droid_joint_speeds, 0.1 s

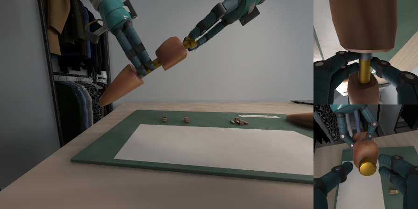R joints 110 88 -60 114 -46 52 -126, 488 -87 252, 11 81 -58, 99 -13 1, 41, tips 0 -30 145, 12 28 146, -12 29 147. L joints 145 71 -99 116 -67 48 72, 497 28 187, 21 -50 -84, 98 8 20, 13, tips 0 14 145, 12 -16 145, -12 -16 145. Torso joints 348. Base. Head 0 10. Camera 184 0 145, 98 0 -18, 0 -100 0

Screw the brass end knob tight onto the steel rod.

[-0.02, 0.01, 0.00, 0.02, -0.01, -0.02, -0.01, 0.71, 0.000, 0.026, 0.000, 0.000, -0.027, 0.001, 0.000, -0.031, 0.000, 0.00, 0.00, 0.00, 0.00, 0.00, 0.00, 0.00, 1.00, 0.000, 0.000, 0.000, 0.000, 0.000, 0.000, 0.000, 0.000, 0.000, 0.000, 0.000, 0.000, 0.00, 0.00, 0.00]
